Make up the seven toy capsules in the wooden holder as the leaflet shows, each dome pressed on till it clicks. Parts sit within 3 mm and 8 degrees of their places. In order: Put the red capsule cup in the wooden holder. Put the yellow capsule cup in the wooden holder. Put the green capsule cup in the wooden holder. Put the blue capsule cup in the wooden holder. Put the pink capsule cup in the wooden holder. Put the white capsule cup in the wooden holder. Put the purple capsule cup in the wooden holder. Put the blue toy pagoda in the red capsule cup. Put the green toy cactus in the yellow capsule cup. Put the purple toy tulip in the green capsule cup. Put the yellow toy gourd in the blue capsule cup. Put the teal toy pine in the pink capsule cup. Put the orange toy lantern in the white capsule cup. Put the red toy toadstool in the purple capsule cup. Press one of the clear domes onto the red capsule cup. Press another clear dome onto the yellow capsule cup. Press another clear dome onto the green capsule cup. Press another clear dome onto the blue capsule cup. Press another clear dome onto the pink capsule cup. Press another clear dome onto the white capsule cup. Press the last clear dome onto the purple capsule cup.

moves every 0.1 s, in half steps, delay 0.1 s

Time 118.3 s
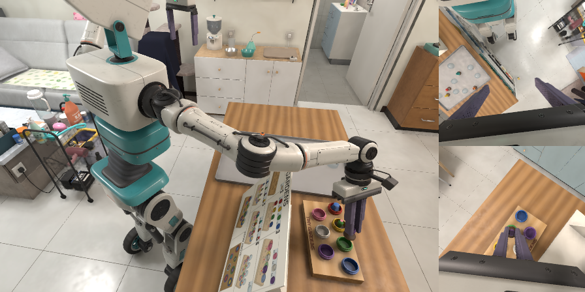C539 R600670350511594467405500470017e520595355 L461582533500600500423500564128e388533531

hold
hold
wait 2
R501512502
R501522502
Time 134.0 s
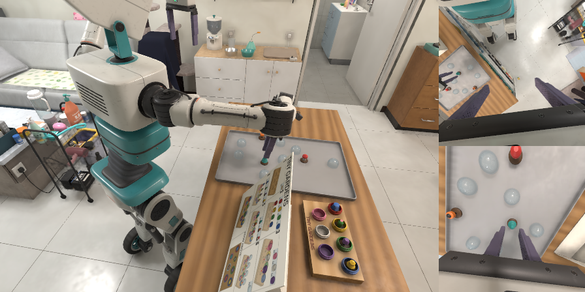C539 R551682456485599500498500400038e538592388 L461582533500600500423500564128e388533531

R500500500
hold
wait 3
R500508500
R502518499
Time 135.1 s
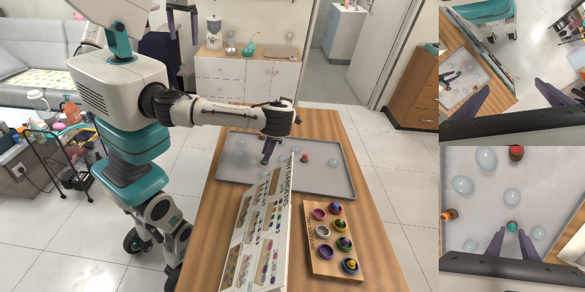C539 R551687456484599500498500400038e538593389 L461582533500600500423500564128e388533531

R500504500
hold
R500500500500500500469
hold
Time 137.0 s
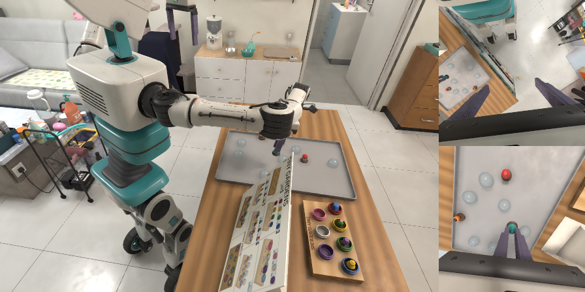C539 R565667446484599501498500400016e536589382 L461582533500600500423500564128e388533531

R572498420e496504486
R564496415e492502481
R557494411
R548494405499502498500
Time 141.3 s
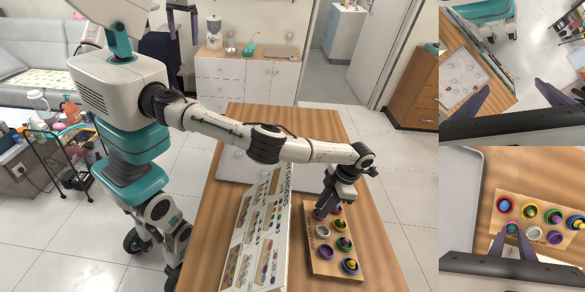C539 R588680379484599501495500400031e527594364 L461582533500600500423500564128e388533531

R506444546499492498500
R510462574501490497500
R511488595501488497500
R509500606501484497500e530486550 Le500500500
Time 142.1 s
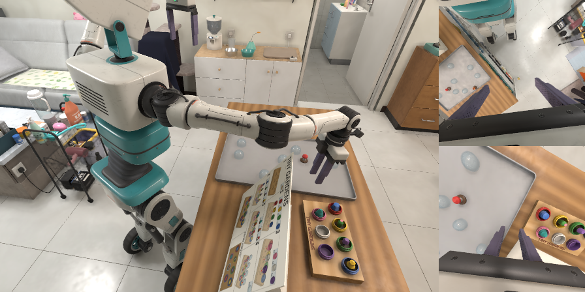C539 R590672415489599498513499401040e535591380 L461582533500600500423500564128e388533531

R489504605502484496500
R484504604501486497500
R480504606502484496500
R476504603502484496500
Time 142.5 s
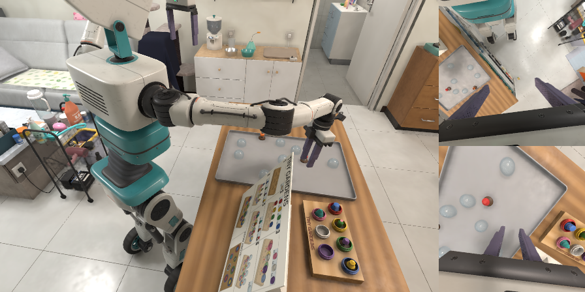C539 R587673438491600497525499403040e539590392 L461582533500600500423500564128e388533531

R473506601502484496500
R467504600502484496500
R464504599502484496500e504490562
R459504598502484496500e501490561
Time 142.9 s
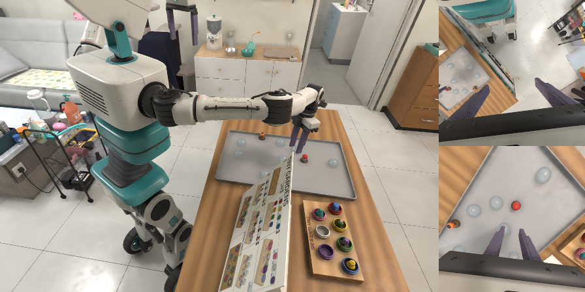C539 R581674460495600497537500407040e540589405 L461582533500600500423500564128e388533531

R455504596502484496500
R451504594503484498500
R448504593503486498500
R444504591502486496500
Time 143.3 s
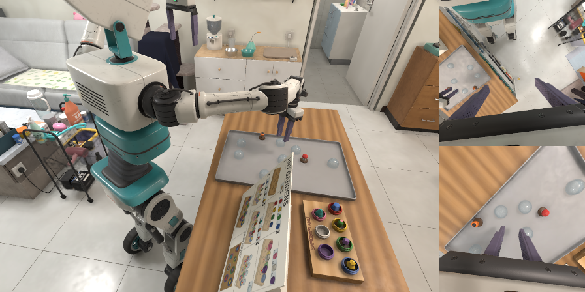C539 R570675481497600498548500412040e539589419 L461582533500600500423500564128e388533531

R441506586502486496500
R445514576502486499500
R451524565502488499500
R469532541502492499500
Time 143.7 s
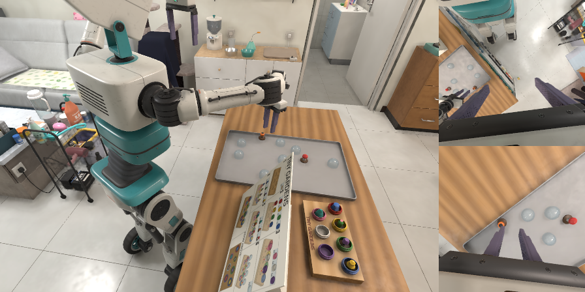C539 R558677499499600499557500418040e537591431 L461582533500600500423500564128e388533531

R488534518
R498520504
hold
R500500500
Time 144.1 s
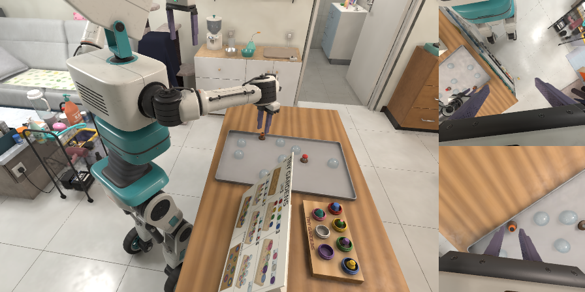C539 R555683503500600499559500419040e536593434 L461582533500600500423500564128e388533531

hold
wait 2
R500508500
R500518500502500499500
R500526500
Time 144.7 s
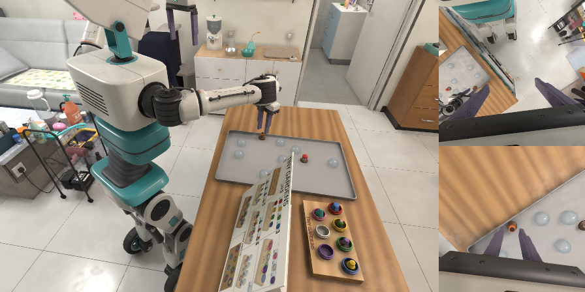C539 R555684503500600500559500419040e536594434 L461582533500600500423500564128e388533531

R501528497
R500522500
R500514500
hold
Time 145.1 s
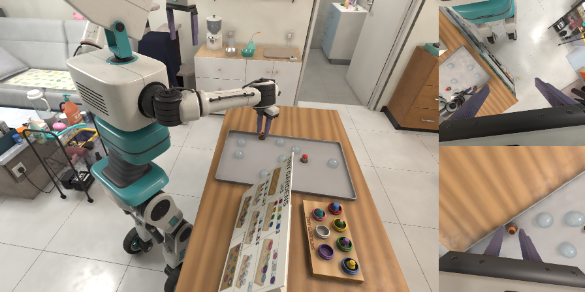C539 R555689503500600500559500419040e535597434 L461582533500600500423500564128e388533531

hold
hold
R500500500500500500470
hold
hold
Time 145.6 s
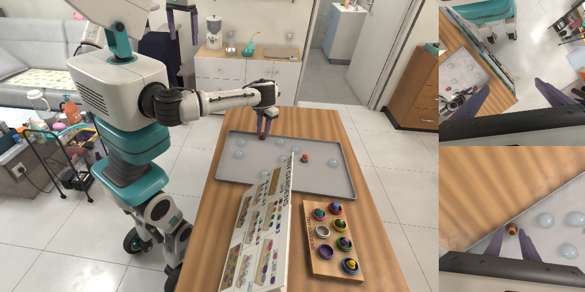C539 R555689503500600500559500419040e536597434 L461582533500600500423500564128e388533531

hold
hold
hold
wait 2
R500484500
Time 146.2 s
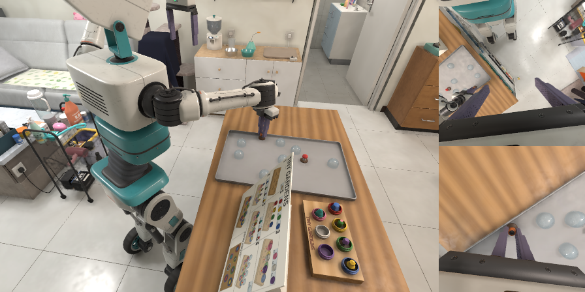C539 R555689503500600500559500419020e536597434 L461582533500600500423500564128e388533531

R500464500
R502438499
R506422491
R522426467498502501500e509458466
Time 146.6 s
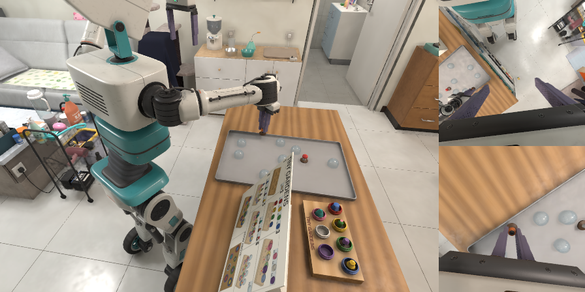C539 R556677502501600501559500419020e537591431 L461582534500600500423500564128e388533531

R539444439498506501500
R548470419498508501500
R552490411500510500500
R552496407500510500500
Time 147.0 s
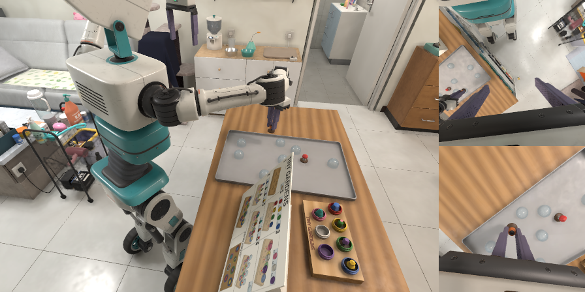C539 R565669486500600500554500416020e540586417 L461582533500600500423500564128e388533531

R549496406500510500500
R545498404498508501500
R541498402498508501500
R539496401500510500500
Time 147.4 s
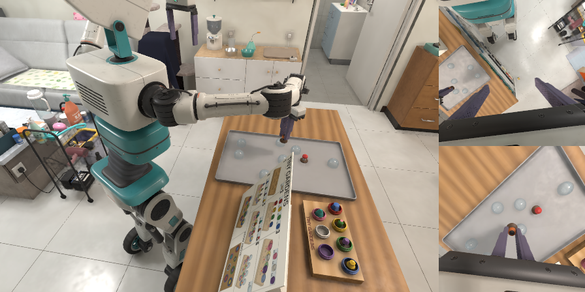C539 R576669465500600500548500412020e540587400 L461582533500600500423500564128e388533531

R536496401500510500500
R533496400498510501500
R530498399497510499500
R526498400499510498500
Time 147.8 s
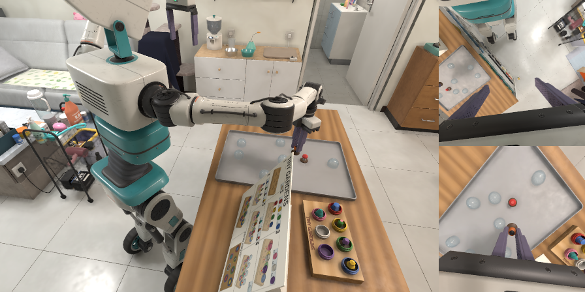C539 R583668443500600500541500409020e537589385 L461582533500600500423500564128e388533531

R522496398500510500500
R518496395500510500500
R515496395498510501500
R513498394498510501500
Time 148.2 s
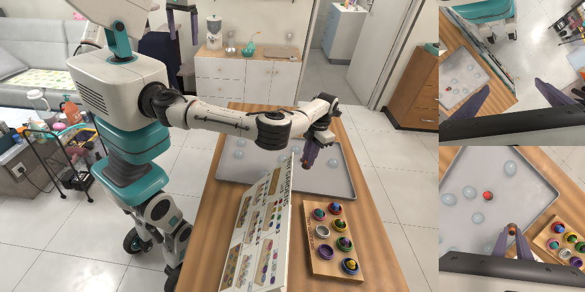C539 R587667420500600500534500406020e531591370 L461582533500600500423500564128e388533531

R509498396500510500500
R505496394500508500500
R501496395498508501500
R498498394497510499500
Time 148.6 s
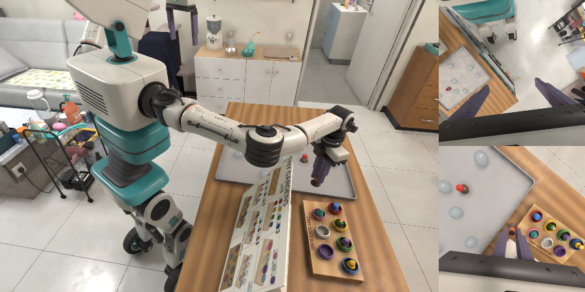C539 R589666397500600501528501404020e524594359 L461582533500600500423500564128e388533531

R495498393497510499500e462522460
R492498396500510500500e462526463
R489500398500510500500
R489508405500508500500
